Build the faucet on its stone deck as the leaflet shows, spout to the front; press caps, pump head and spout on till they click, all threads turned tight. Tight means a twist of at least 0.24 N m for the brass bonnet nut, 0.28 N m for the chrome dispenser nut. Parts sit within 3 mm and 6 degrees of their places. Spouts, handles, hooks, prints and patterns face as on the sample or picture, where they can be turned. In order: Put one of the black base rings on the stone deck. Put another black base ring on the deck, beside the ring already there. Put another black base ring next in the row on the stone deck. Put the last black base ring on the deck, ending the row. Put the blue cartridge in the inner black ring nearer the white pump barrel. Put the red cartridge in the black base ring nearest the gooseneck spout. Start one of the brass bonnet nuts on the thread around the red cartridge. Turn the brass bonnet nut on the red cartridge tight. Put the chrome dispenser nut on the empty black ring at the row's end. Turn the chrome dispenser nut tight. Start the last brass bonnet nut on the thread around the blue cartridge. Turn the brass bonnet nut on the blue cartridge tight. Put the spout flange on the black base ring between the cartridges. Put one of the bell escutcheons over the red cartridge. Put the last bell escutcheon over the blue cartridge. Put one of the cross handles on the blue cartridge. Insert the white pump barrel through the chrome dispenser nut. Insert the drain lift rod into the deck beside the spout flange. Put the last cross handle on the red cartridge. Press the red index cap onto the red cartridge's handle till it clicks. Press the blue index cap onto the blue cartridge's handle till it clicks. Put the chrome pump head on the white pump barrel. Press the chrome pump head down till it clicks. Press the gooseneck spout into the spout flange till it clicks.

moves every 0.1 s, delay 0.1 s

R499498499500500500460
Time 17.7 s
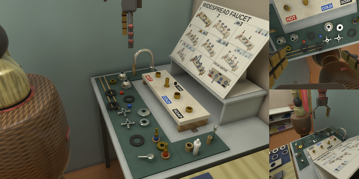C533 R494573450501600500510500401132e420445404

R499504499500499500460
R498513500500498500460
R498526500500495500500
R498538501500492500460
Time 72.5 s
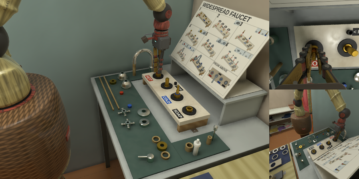C533 R530624487500600500534500406016e464486439

R498497498
hold
hold
hold
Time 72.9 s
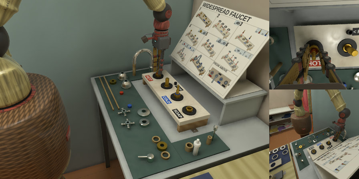C533 R530624487500600500534500406023e464486439

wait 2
R499488499
R499477499
R499466499
R495463499500500500527
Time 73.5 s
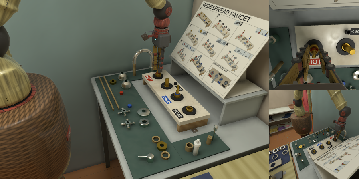C533 R530619487500600500534500406023e463483438

R486470501
R473485501
R461501503
R453511504
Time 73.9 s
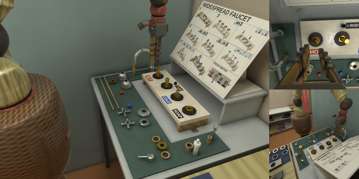C533 R522608488501600500534500406028e454474436

R449518504
R449519504
R449520503
R449520503500501500500
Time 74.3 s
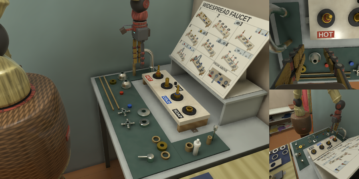C533 R500617490501600500534500406050e445472439

R450520504
R450521504
R455524503
R463527502
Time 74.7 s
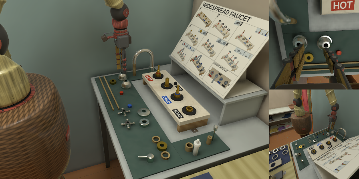C533 R481625492501600500533499406050e439472443

R477525500
R489519500
R496509499
R499501499
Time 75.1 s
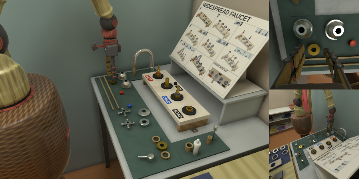C533 R470637493501600500533499406050e438478449

hold
hold
R499504499
R499509499
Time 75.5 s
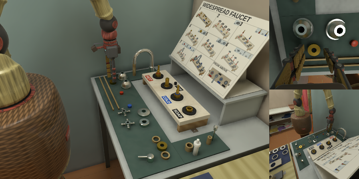C533 R470637493501600500533500406050e438478449

R499510499
R500507500500500500480
R499504499
hold
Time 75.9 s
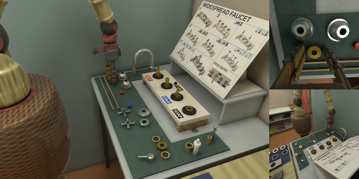C533 R470641494501600500533500406050e439481451

hold
hold
R499499499
hold
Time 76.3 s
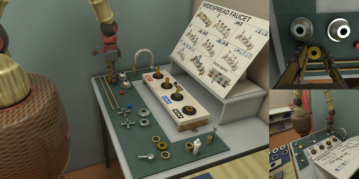C533 R470642493501600500533500406035e439481451

hold
R499499499500500500494
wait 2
R499489499
R501478499500499500500
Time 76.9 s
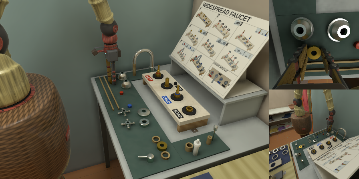C533 R470642493500600500533500406035e439481451

R507470499501494500500
R514468497500488500500
R521473497500484500500
R524480497500482500500
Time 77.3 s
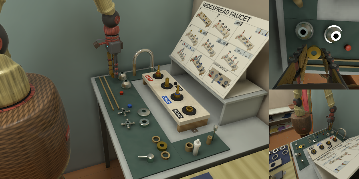C533 R476629493501600501547500412035e438474444

R523486497500481500500
R522487498500481500500
R520488497500481500500
R520488497500481499500
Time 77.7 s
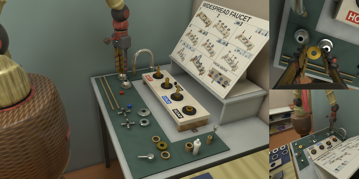C533 R486624492500600501570501429035e442473442

R520488497500481499500
R519488497500481500500
R519488497500481500500
R519489497500481500500
